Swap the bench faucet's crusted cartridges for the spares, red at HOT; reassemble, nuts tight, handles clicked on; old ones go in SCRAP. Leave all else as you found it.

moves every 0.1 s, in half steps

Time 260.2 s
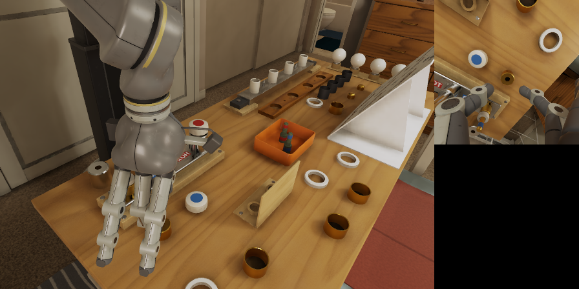C537 R477597334500600501481501402049t500463676i530624657m500535678r470625656e415501406

hold
hold
R500518500
R502536499
R502554499e501536493
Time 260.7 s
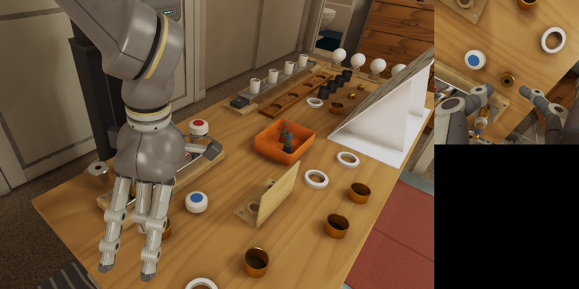C537 R477601334500600500481500402049t500463676i530624657m500535678r470625656e415504405

R500562500t500504500m500497500
R497550499t500511500m500489500
R500530500t500511500
R501516502t500511500m500489500
R500506500t500509497i500498502m500485495r500497503
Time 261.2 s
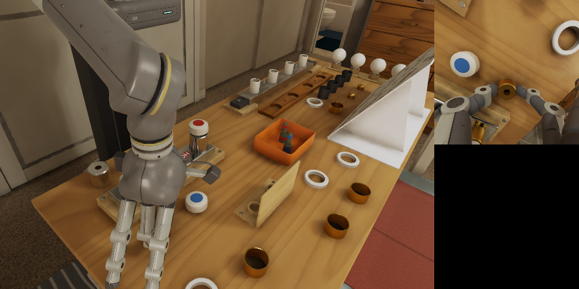C537 R477611334500600500481500402033t500471676i530624657m500528678r470625656e416511404

Rt500523491i500494505m500463483r500493506
Rt500536481i500493506m500446466r500493506
Rt500537481i500492506m500446466r500492506
Rt500538480i500492506m500444465r500492506
Rt500537481i500492506r500492506
